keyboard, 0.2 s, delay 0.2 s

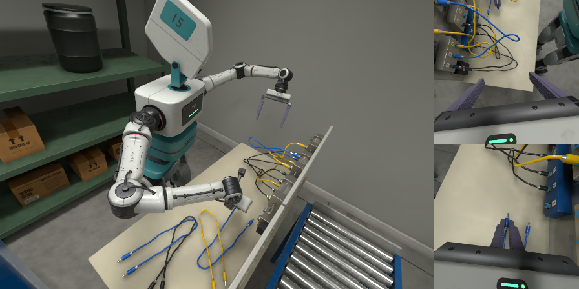R 184 699 531, 29 86 42, 82 0 -57, 12. L 367 513 973, -16 91 -38, -92 0 39, 128. Base. Camera 764, 8 59 80, 99 -14 0

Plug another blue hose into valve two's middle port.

R> x12
